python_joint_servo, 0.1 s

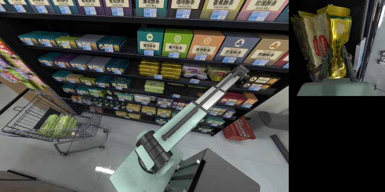R joints 101 98 166 166 19 -64 -132, -57 -907 1089, 18 -61 -78, -41 67 -62, 24. Torso joints 663. Base. Camera 8 112 1651, 45 -49 -74, -74 -67 0
arm.servo_j([1.760, 1.713, 0.166, 0.166, 0.331, -1.110, -2.307])
arm.gripper.move(0.024)
torso.move(0.663)
base.move(0.000, 0.000, 0.000)

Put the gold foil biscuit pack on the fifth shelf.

arm.servo_j([1.759, 1.718, 0.167, 0.167, 0.330, -1.114, -2.304])
arm.gripper.move(0.056)
